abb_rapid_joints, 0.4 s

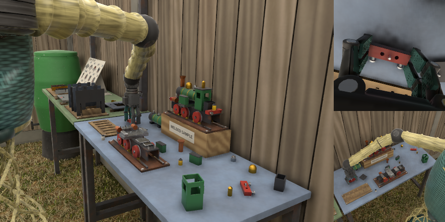R joints 87 -10 54 54 -70 -60 -106, 815 252 30, 0 0 -100, -24 -97 0, 72. Torso joints 792. Base. Camera -166 -903 484, 71 65 -26, 68 -73 2
MoveAbsJ [86.8,-10.5,54.2,54.0,-70.2,-60.0,-106.0], vmax, fine, tool0;
g_MoveTo 71.5;
Set_torso [792.2];
Set_base [0.0,0.0,0.0];

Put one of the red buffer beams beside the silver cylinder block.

MoveAbsJ [92.4,-6.3,53.4,65.8,-70.3,-58.0,-89.0], vmax, fine, tool0;
g_MoveTo 60.8;
